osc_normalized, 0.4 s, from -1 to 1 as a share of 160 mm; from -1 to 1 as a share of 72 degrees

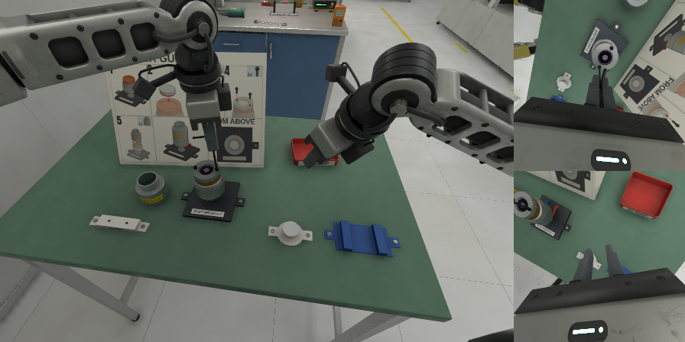R 413 -195 182, 40 15 -91, 37 -93 1, 24. L 484 -4 193, -1 -1 -100, 100 -3 -1, 3. Base. Head -12 47. Camera 118 -17 494, 67 -14 -73, -21 -98 0

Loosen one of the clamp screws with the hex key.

[0.000, 0.000, 0.000, 0.000, 0.000, 0.000, 0.56, -0.004, 0.000, 0.035, 0.003, -0.003, -0.229, 1.00, 0.000, 0.000, 0.000, 0.000, 0.000]
